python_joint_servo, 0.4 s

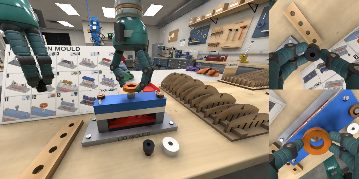R joints 98 24 -69 82 -88 95 9, 438 53 1003, -1 0 -100, -36 -93 1, 40, tips 0 -26 145, 12 31 147, -12 32 146. L joints 96 82 -78 123 -76 85 124, 369 252 1030, 0 1 -100, 45 89 1, 16, tips 0 16 145, 12 -17 145, -12 -17 146. Torso joints 485. Base. Head 7 22. Camera 200 11 1080, 92 11 -37, 12 -99 0
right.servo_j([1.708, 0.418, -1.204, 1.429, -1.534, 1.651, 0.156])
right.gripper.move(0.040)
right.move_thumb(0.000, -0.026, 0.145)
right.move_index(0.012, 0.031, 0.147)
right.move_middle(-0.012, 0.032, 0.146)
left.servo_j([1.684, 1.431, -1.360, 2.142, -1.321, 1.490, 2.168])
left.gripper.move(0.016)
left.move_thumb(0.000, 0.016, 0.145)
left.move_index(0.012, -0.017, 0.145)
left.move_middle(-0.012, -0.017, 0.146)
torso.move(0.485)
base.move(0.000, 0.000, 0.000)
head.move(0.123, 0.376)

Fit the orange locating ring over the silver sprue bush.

right.servo_j([1.688, 0.407, -1.219, 1.424, -1.554, 1.628, 0.154])
right.gripper.move(0.025)
right.move_thumb(0.000, -0.013, 0.141)
right.move_index(0.012, 0.020, 0.144)
right.move_middle(-0.012, 0.021, 0.144)
left.gripper.move(0.001)
left.move_thumb(0.000, -0.005, 0.136)
left.move_index(0.012, -0.001, 0.139)
left.move_middle(-0.012, 0.002, 0.138)
head.move(0.121, 0.376)
